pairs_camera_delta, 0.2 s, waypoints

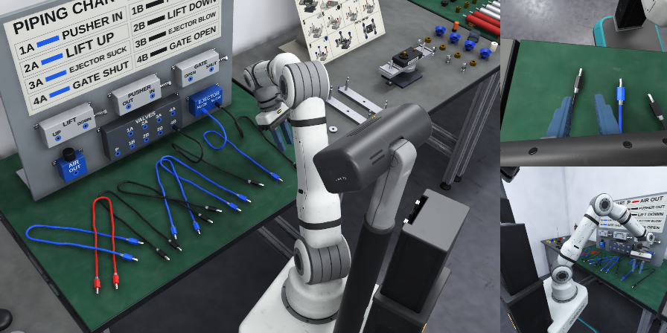R 105 -68 1720, 36 85 39, -61 53 -59, 28. Base. Camera 1222, 4 -72 -69

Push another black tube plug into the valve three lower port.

position x=+14 y=+21 z=+5 rotation rx=-0.7 ry=+10.1 rz=+9.4 | base forward=+0 left=+0 turn_left=+0.0
